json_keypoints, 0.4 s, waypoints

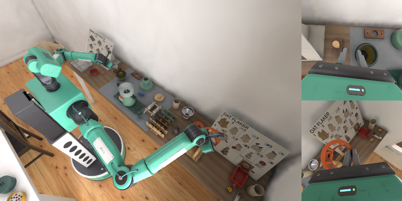R 442 -870 352, 46 -44 -77, -68 -73 0, 7. L 622 228 125, 59 -10 -80, -16 -99 1, 32. Base. Camera 17 -826 1158, 42 40 -81, 68 -73 -1
{"right": {"points": [386.7, -817.3, 444.4, 451.7, -859.9, 352.0, 433.2, -879.6, 352.0]}, "left": {"points": [551.5, 240.2, 221.2, 618.2, 202.5, 125.3, 626.4, 254.1, 124.9]}, "base": [0.0, 0.0, 0.000]}

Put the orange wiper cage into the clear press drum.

{"right": {"points": [409.4, -695.5, 477.4, 484.3, -714.2, 385.0, 476.9, -732.8, 384.9]}, "left": {"points": [547.3, 216.6, 209.7, 614.0, 178.1, 114.0, 622.7, 229.6, 113.6]}, "base": [0.2, 0.2, 0.000]}
